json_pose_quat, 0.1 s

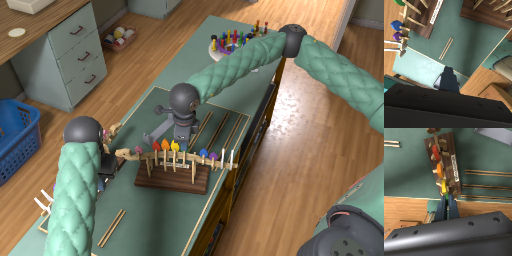R 622 189 210, 1 0 -100, 64 -77 0, 5. L 629 486 273, 0 0 -100, -77 -64 0, 0. Camera 77 653 1069, 50 -46 -73, -67 -74 0
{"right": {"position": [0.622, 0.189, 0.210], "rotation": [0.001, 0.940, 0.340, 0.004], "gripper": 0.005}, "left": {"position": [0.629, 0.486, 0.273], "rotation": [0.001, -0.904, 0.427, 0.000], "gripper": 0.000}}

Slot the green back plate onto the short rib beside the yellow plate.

{"right": {"position": [0.622, 0.189, 0.207], "rotation": [0.001, 0.940, 0.340, 0.001], "gripper": 0.000}, "left": {"position": [0.629, 0.487, 0.273]}}
